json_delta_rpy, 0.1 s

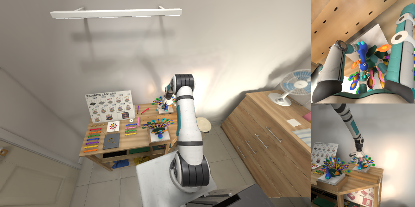R 664 -179 86, 8 2 -100, 98 -17 7, 40, tips 0 -28 147, 108 -35 133, 17 23 147, -17 23 147, -112 -36 130. Base. Camera 18 160 938, 63 -22 -74, -32 -95 0

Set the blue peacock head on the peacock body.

{"arm": {"position": {"x": -1.1, "y": 0.3, "z": 9.1}}}
